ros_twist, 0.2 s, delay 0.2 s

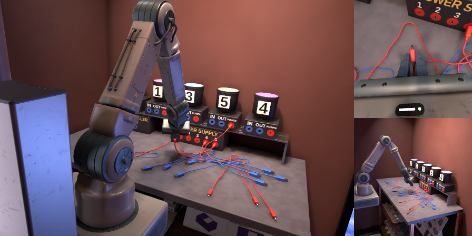R 575 38 69, 54 25 -80, 40 -92 -1, 12. Base. Camera -385 -375 502, 88 37 -30, 41 -91 6

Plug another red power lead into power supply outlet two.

twist: {linear: {x: 0.108, y: -0.023, z: -0.077}, angular: {x: -0.02, y: -0.02, z: -0.66}}
gripper: {position: 0.000}
cmd_vel: {linear: {x: 0.000, y: 0.000}, angular: {z: 0.00}}
